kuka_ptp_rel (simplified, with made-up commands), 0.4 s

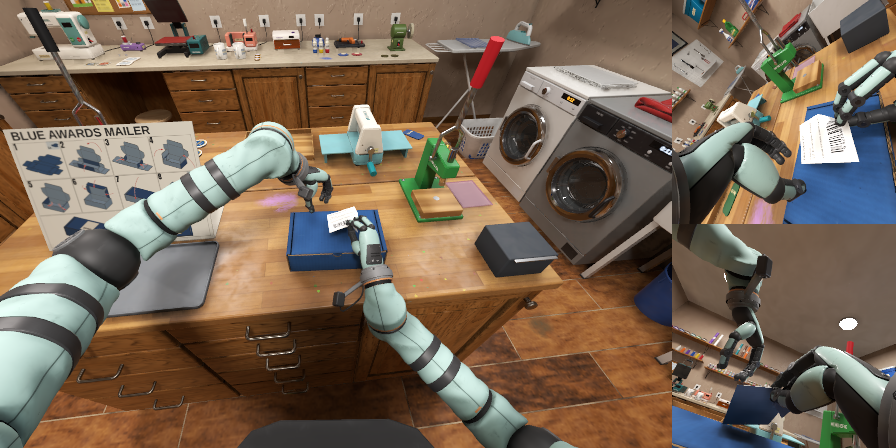R joints 16 14 -37 104 -76 -39 125, 517 -39 124, 88 38 -27, 37 -21 90, 0, tips 13 35 104, 18 43 105, 3 42 105. L joints 68 33 -46 86 82 -84 43, 572 35 142, 0 0 -100, -78 63 0, 32, tips 13 -17 105, 18 -62 105, 3 -62 106. Torso joints 291. Base. Head -1 41. Camera 118 -1 541, 70 -1 -72, -1 -100 0

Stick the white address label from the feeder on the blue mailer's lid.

R: PTP_REL {A1 -1.58, A2 0.69, A3 -1.97, A4 -2.96, A5 -7.04, A6 -2.07, A7 8.76}
L: PTP_REL {A1 -0.36, A2 -7.46, A3 -3.98, A4 -3.07, A5 -6.94, A6 2.50, A7 3.52}
L: GRIP(32.3)
